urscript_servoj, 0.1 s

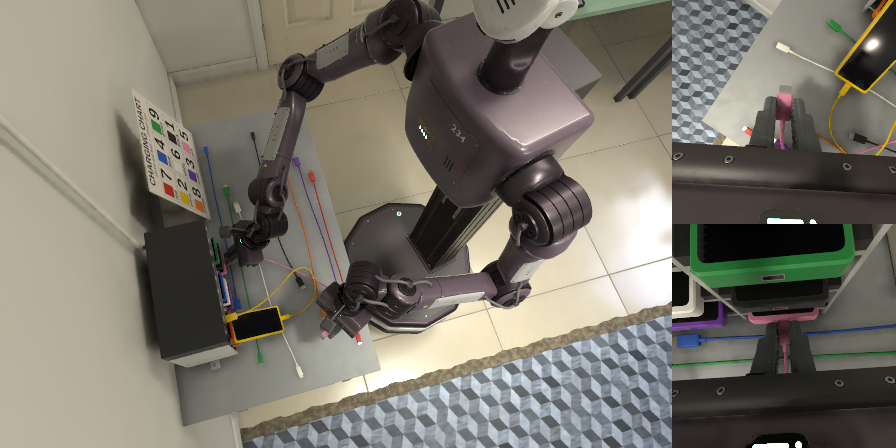R joints 41 30 -71 81 -23 -60 102, 594 -131 48, 59 -14 -80, -23 -97 0, 10. L joints -3 12 -12 121 -31 -94 62, 464 175 170, 41 12 -91, 29 -96 0, 14. Torso joints 812. Base. Camera 566 312 1255, -21 -30 -93, -88 48 4
servoj([0.7185, 0.5159, -1.2376, 1.4083, -0.3995, -1.0432, 1.7756]) # right
rq_move(232) # right
servoj([-0.0518, 0.2025, -0.2065, 2.1064, -0.5348, -1.6422, 1.0758]) # left
rq_move(222) # left
set_torso([0.812])
set_base([0.000, 0.000, 0.0000])

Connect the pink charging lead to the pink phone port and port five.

servoj([0.7215, 0.5213, -1.2577, 1.4193, -0.3713, -1.0558, 1.7740]) # right
rq_move(206) # right
servoj([-0.0539, 0.2030, -0.2064, 2.1095, -0.5349, -1.6428, 1.0762]) # left
rq_move(237) # left
set_base([0.000, 0.000, 0.0001])
